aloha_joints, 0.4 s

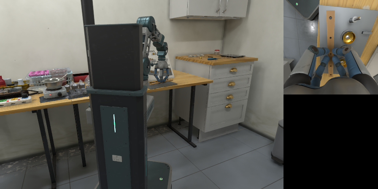R joints -1 17 12 116 0 52 -19, 552 -93 50, 0 0 -100, 100 5 0, 19, tips 0 -19 158, 19 0 159, 0 19 158, -19 0 158. Torso joints 450. Base. Camera -870 -289 391, 92 24 -31, 24 -97 -2
[-0.016, 0.300, 0.218, 2.016, 0.001, 0.906, -0.337, 0.12, 0.000, -0.019, 0.158, 0.019, 0.000, 0.159, 0.000, 0.019, 0.158, -0.019, 0.000, 0.158, 0.450, 0.000, 0.000, 0.000]

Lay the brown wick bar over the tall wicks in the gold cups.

[-0.065, 0.274, 0.234, 1.863, 0.001, 1.040, -0.207, 0.03, 0.000, -0.010, 0.154, 0.004, 0.000, 0.151, 0.000, 0.006, 0.151, -0.005, 0.000, 0.151, 0.450, 0.000, 0.000, 0.000]
